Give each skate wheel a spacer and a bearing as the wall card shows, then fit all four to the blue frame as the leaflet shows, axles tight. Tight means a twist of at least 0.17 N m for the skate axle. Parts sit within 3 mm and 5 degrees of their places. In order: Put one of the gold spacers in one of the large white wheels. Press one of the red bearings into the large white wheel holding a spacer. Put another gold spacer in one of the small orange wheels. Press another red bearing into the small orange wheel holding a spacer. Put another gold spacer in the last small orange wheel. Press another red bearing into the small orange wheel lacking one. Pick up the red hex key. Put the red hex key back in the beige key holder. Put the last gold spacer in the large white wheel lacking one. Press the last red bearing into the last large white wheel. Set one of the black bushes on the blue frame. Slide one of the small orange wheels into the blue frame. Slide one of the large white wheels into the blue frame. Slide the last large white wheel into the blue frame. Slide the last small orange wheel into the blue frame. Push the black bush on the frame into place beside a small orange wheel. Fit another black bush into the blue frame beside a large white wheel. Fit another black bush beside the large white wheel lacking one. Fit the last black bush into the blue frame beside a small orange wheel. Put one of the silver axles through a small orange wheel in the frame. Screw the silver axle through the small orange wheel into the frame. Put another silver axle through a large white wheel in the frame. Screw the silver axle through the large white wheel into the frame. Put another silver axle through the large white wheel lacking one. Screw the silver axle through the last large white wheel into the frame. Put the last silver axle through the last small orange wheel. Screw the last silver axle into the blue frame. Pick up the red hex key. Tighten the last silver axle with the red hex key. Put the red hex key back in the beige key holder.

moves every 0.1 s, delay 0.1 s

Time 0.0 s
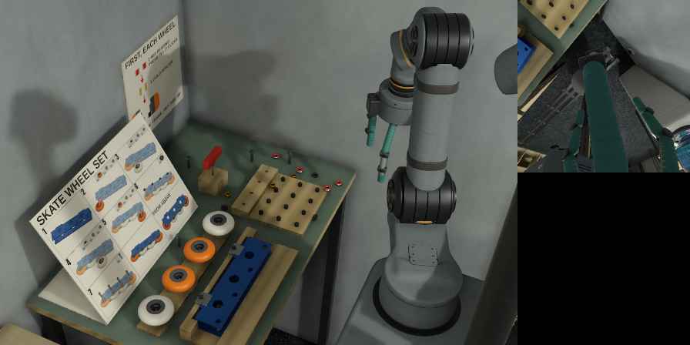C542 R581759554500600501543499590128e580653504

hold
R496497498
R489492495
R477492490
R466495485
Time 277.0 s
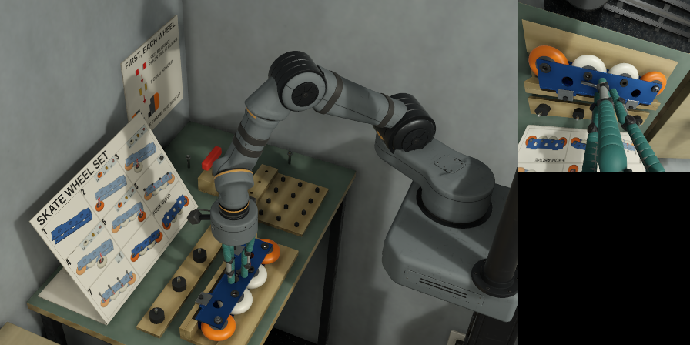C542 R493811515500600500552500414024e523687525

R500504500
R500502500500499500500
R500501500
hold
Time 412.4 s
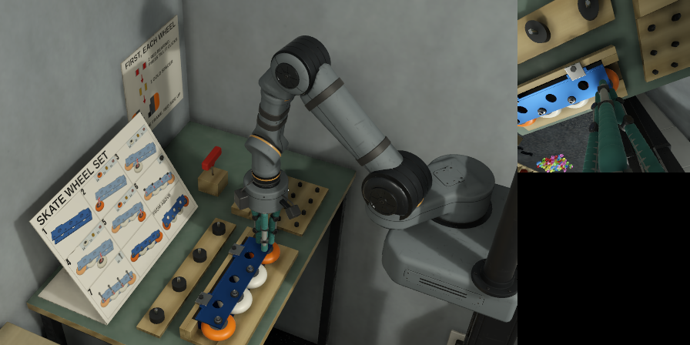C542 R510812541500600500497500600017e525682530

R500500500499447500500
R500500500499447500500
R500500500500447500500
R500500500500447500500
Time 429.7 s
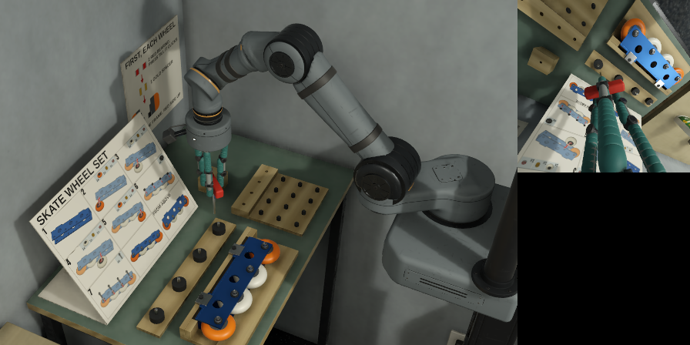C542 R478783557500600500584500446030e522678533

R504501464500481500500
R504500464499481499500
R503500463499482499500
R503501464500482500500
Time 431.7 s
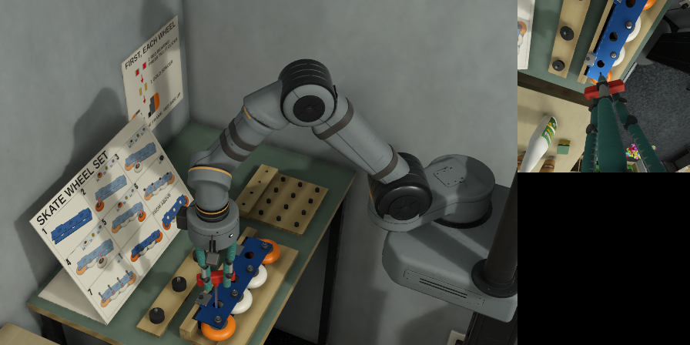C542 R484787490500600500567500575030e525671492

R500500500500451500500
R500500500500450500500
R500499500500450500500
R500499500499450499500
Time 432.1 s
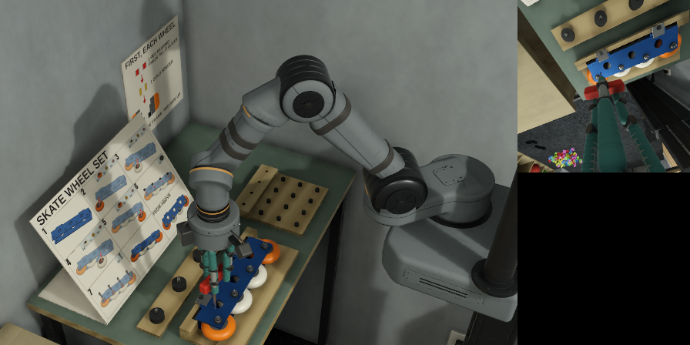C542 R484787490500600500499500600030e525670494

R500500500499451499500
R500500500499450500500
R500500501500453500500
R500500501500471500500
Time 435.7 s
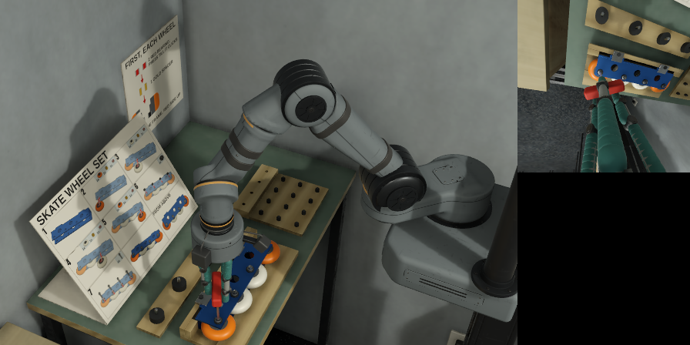C542 R486789485499600503446497584030e525671491

R502489503500499500500
R504484510500497500500
R510485523500496500500
R515490534500496500500
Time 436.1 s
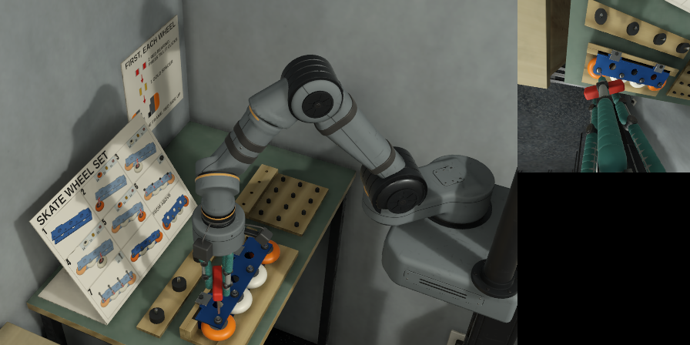C542 R487785487499600503445497583030e528668492

R516499537500496499500
R514506533500496499500
R509512521500496499500
R505513509501497499500
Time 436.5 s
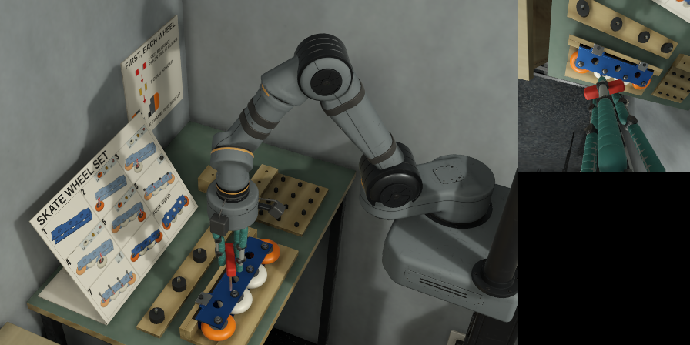C542 R493783502498600502440497580030e532664502

R502508502501498499500
R500502500
hold
hold
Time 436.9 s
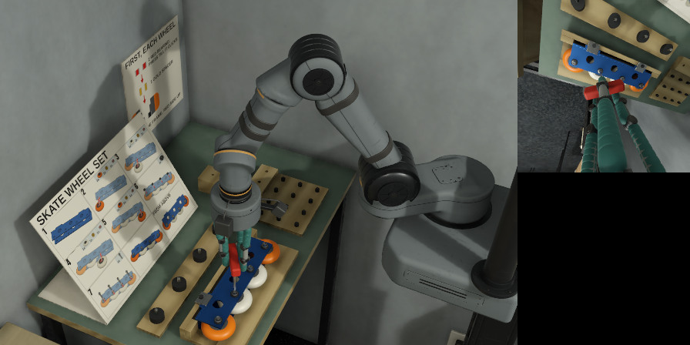C542 R494787504499600503437497577030e530666503

R500500500
hold
R500502500
R500504500
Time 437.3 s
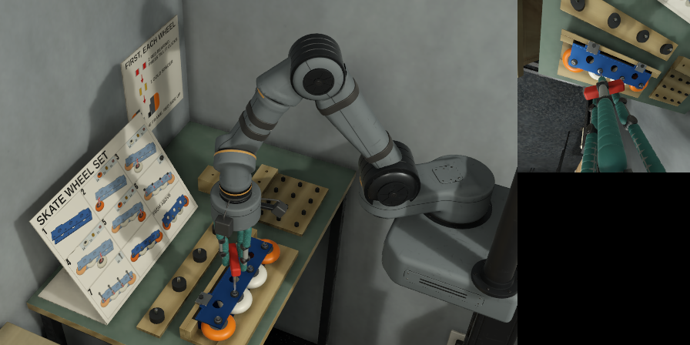C542 R494787504499600503437497578030e530666503

R500504500500501501500
R500503500500502501500
R500502499500504500500
R500502499500504500500
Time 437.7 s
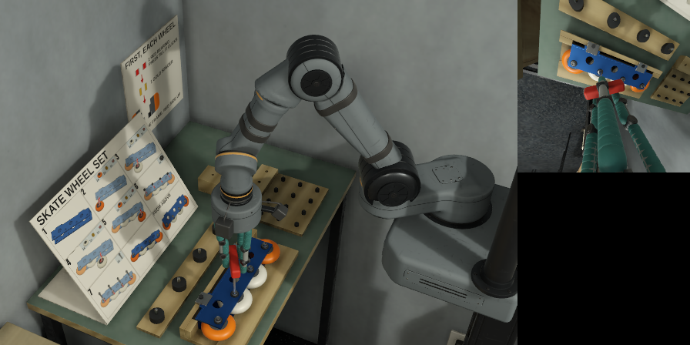C542 R495789504499600503439497579030e529666503

R500502499500505500500
R500502499500507500500
R499503499500508500500
R499503500499508500500
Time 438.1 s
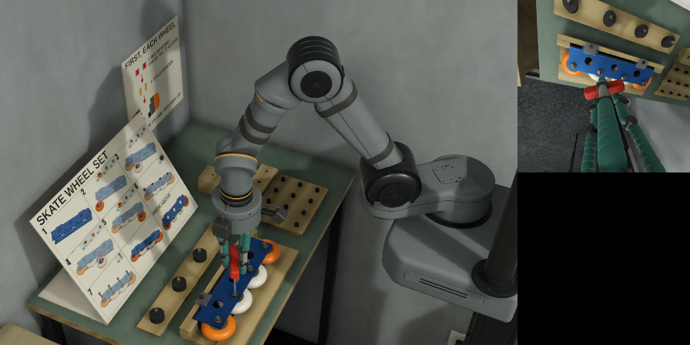C542 R495789504499600503446497584030e529666502

R499503500499509500500
R499503499500510500500
R499503499500510500500
R500501499500511500500
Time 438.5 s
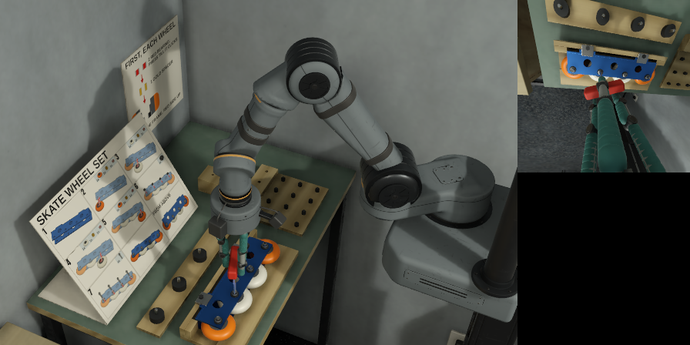C542 R494789504500600503458497591030e528667502

R500500499500513501500
R500500499500515501500
R499500499500515500500
R499500499500514500500
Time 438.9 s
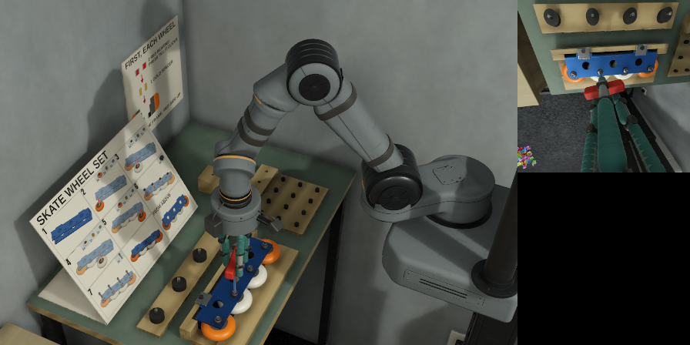C542 R495789503500600503476497597030e528667501

R499500499500510500500
hold
R500500500
hold
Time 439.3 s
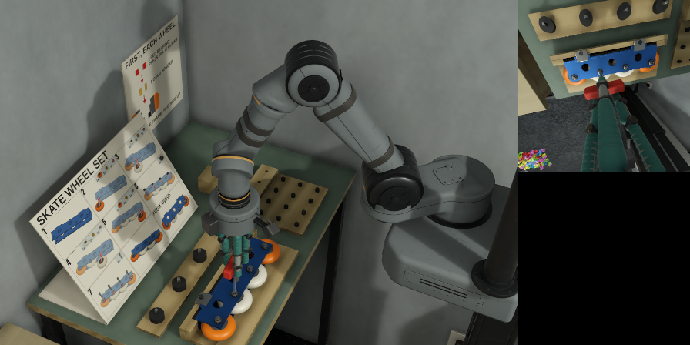C542 R494789503501600503486497599030e528668501

hold
R500500500500497500500
R500500500500492500500
R500499500500493500500
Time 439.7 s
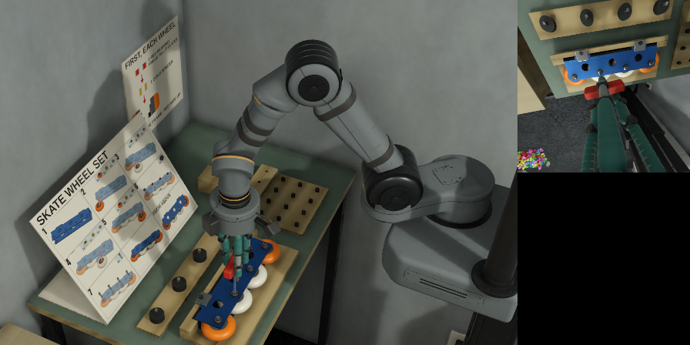C542 R494789503500600503483497598030e528667501

R500498500
R500497500
R500495501
R502489504499497500500
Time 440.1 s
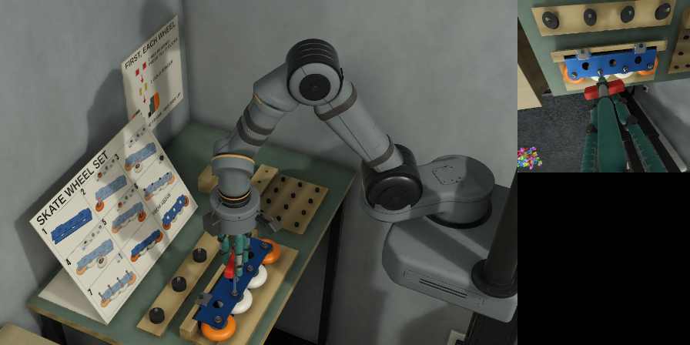C542 R494788503500600503478497598030e528667501

R505484510499493500500
R510485523500492500500
R515490534500492500500
R516499537500491500500
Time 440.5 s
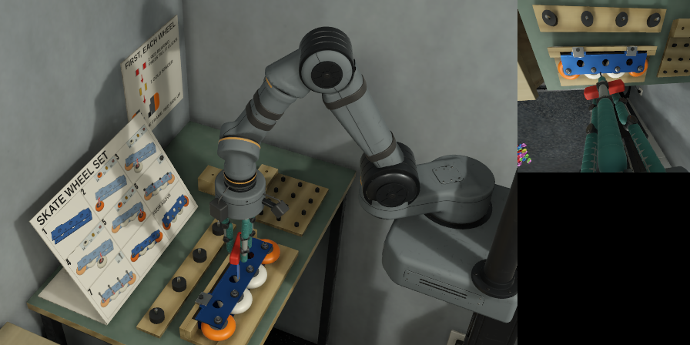C542 R497783510499600503469497595030e534663505

R514506532500491499500
R509511520500492499500
R504513509501493500500
R501509502501496500500
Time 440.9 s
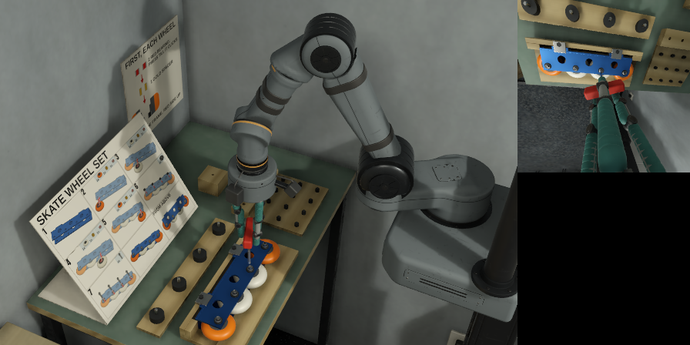C542 R502786522499600502457498590030e535662514

hold
R500499500
hold
hold
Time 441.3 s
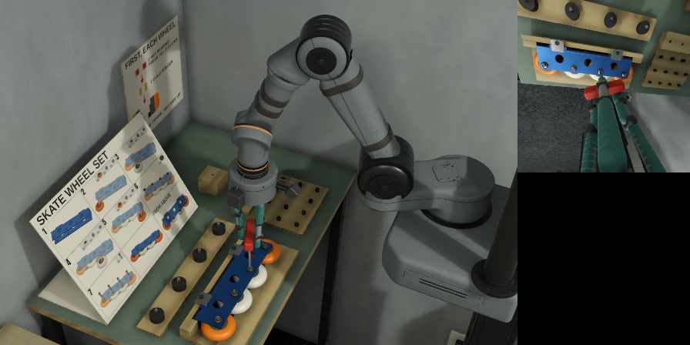C542 R503787522499600503455497589030e534663515

hold
R501502500
R501504500
R501504500
R500503500500502500500
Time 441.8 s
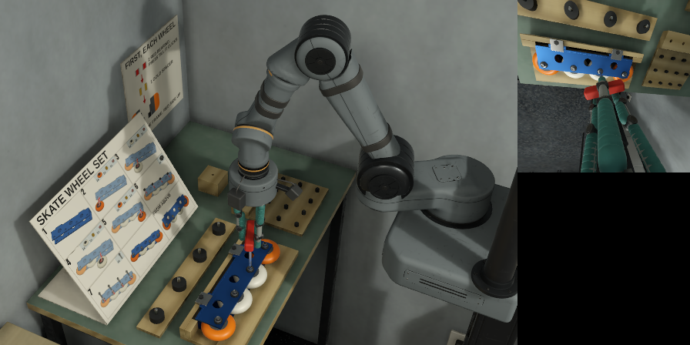C542 R503788522499600503455497589030e533663515

R500502500500504500500
R500501499500504500500
R500502499500505500500
R500502499500507500500
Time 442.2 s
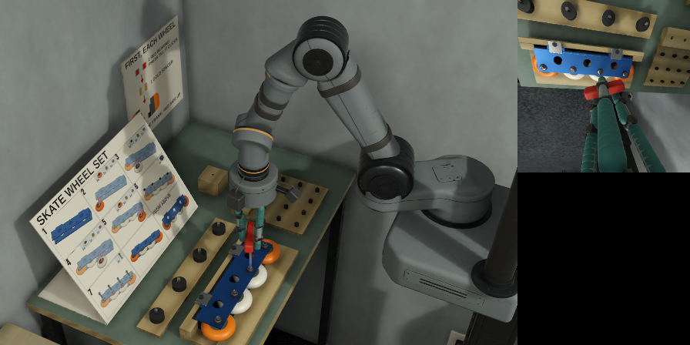C542 R503789522499600503459497591030e532664515

R500503500499508500500
R499503500499509500500
R499503499500509500500
R499502499500509500500
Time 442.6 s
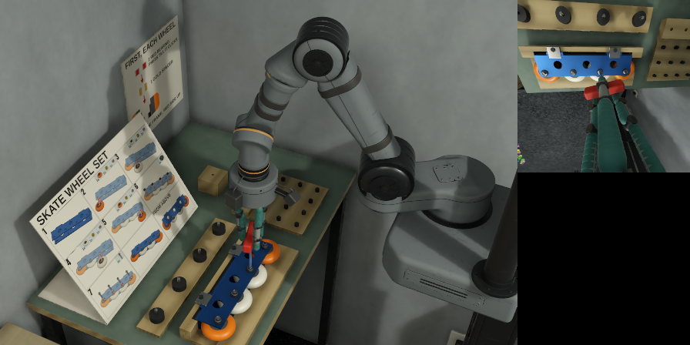C542 R503789522500600503470497595030e532664515

R500501499500510500500
R500501499500512500500
R500501499500513500500
R499501500499514500500
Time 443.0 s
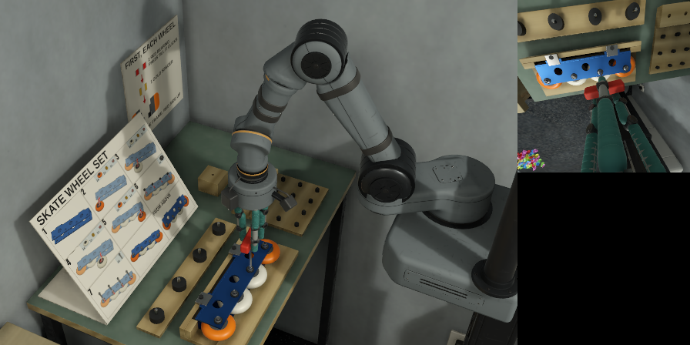C542 R503789522500600504485497599030e531665513

R499501500499516500500
R499501499500516500500
R500501499500510500500
hold
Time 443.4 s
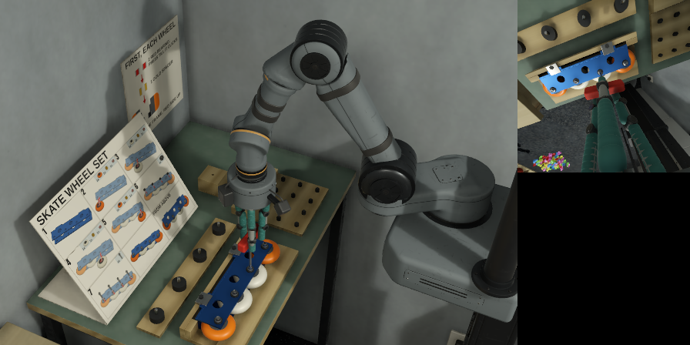C542 R503789521501600503505497600030e531665513

hold
R500500500500497500500
R500500500500492500500
R500499500500493500500
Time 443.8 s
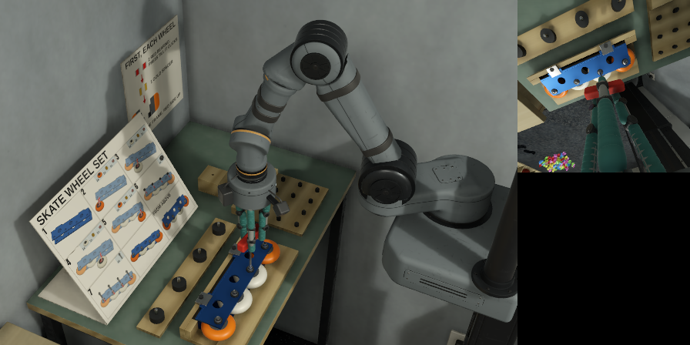C542 R503789521501600503506497600030e532665513

R500498500
R500497500499499500500
R500495501
R502489503500498500500
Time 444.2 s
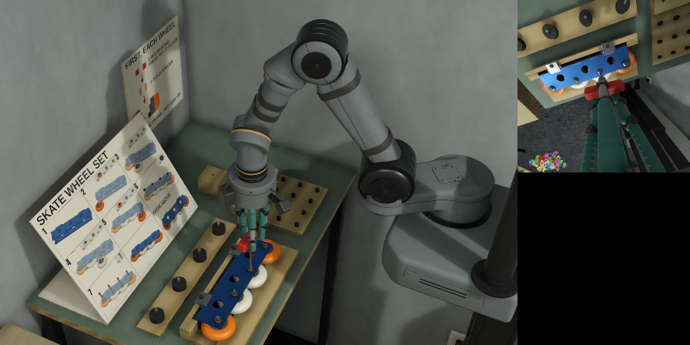C542 R503789522501600503500497600030e532664514

R504484509500496500500
R510485522500495500500
R515490534500494500500
R517499537500494500500
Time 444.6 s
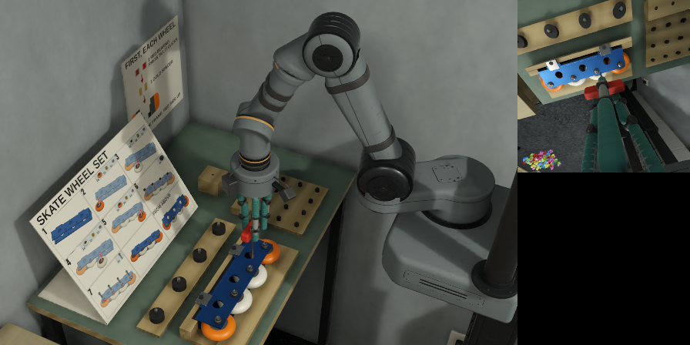C542 R505783526500600503494497600030e538661516

R515506532500495499500
R509512520500495499500
R504513509501495500500
R501508503501497500500
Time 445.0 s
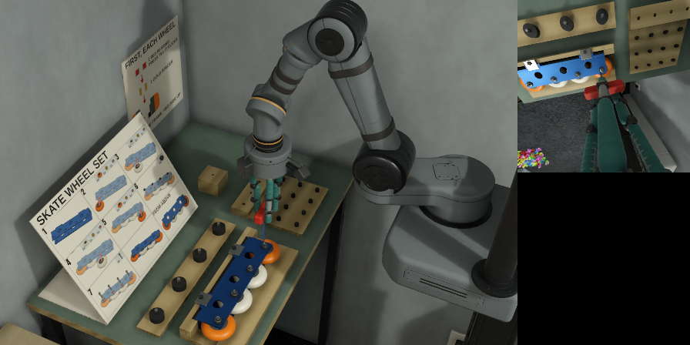C542 R511785539500600502486498599030e539661526

R501502500
hold
hold
hold
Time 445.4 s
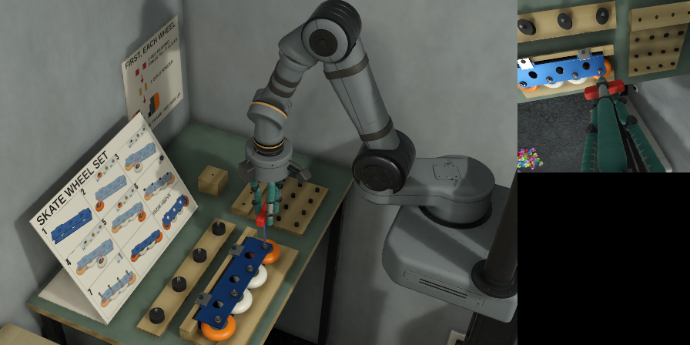C542 R511787540500600503483497599030e538662527

hold
R500502500
R500504501
R500504501500501500500
R500503500500502500500
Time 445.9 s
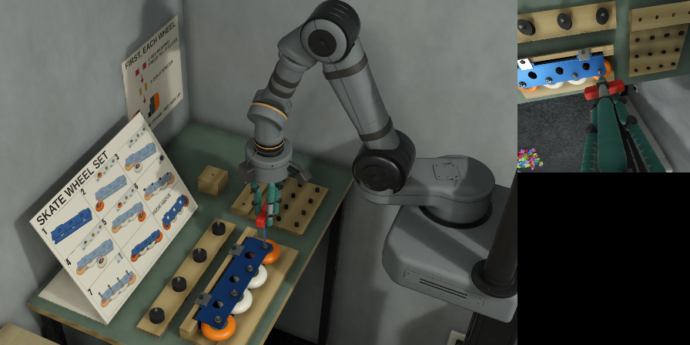C542 R511788540500600503483497599030e537662527

R500502500500503500500
R500501500500504500500
R499502500500506500500
R499502499500507500500
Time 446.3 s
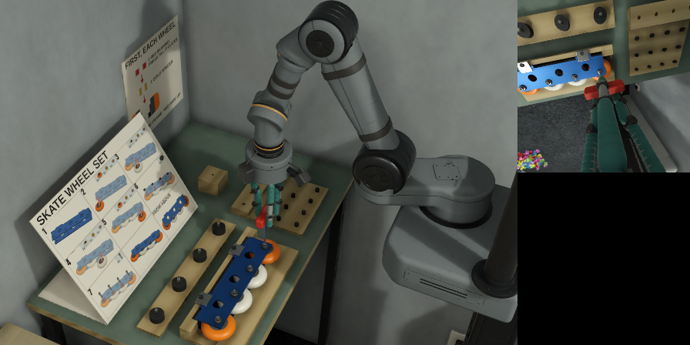C542 R511789540500600503488497599030e536663527

R499503499500508500500
R499503499500508500500
R499503500500509500500
R500503500500510501500
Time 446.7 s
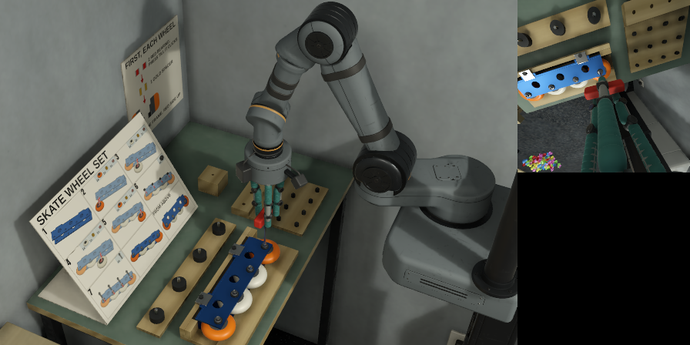C542 R511789540501600503499497600030e536663527

R500503500500510501500
R499502500500511500500
R498501499500513499500
R499501499500514500500
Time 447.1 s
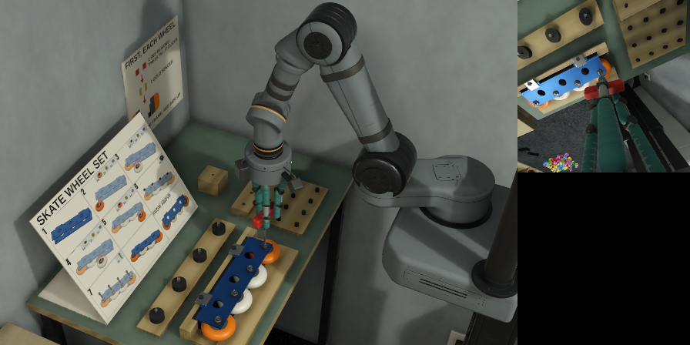C542 R511789540501600503515497599030e535664527

R500501499500515501500
R500501500500514501500
R499501500500509500500
hold
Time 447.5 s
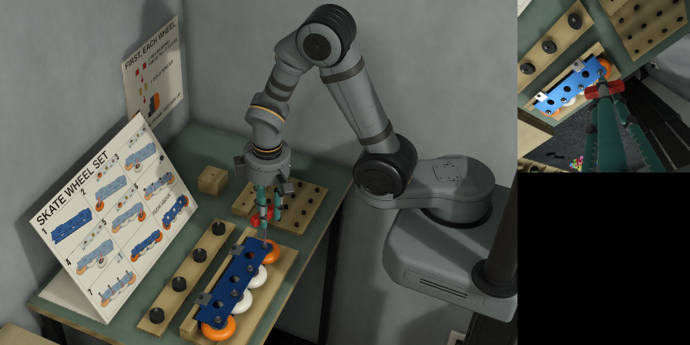C542 R511789540501600502535497593030e535664526

hold
hold
R499501500500507500500
R499501500500515500500
